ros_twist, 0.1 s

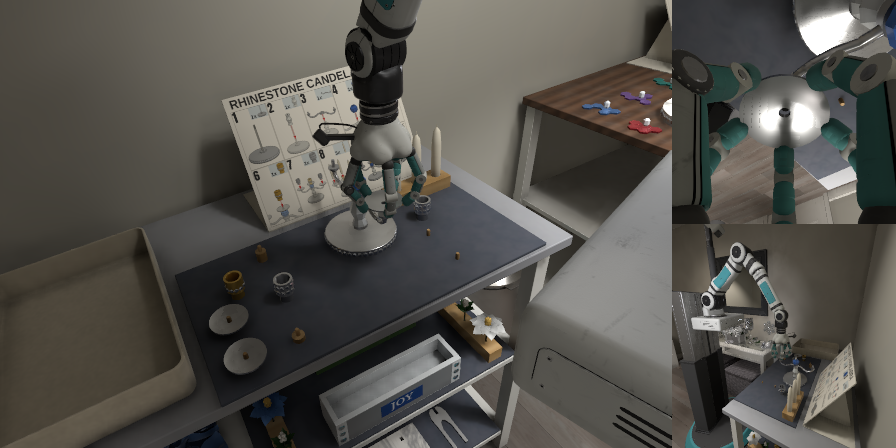R 546 -67 1000, 0 0 -100, -30 -96 0, 62, tips 0 -39 146, 37 -12 146, 23 31 146, -23 31 146, -36 -12 146. Base. Camera 85 414 1437, 63 -50 -59, -68 -73 -10

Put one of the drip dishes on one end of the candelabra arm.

twist: {linear: {x: 0.000, y: -0.005, z: -0.034}, angular: {x: 0.00, y: 0.00, z: 0.00}}
gripper: {position: 0.047}
thumb: {thumb_x: 0.000, thumb_y: 0.000, thumb_z: 0.000}
index: {index_x: 0.000, index_y: 0.000, index_z: 0.000}
middle: {middle_x: 0.000, middle_y: 0.000, middle_z: 0.000}
ring: {ring_x: 0.000, ring_y: 0.000, ring_z: 0.000}
little: {little_x: 0.000, little_y: 0.000, little_z: 0.000}
cmd_vel: {linear: {x: 0.000, y: 0.000}, angular: {z: 0.00}}
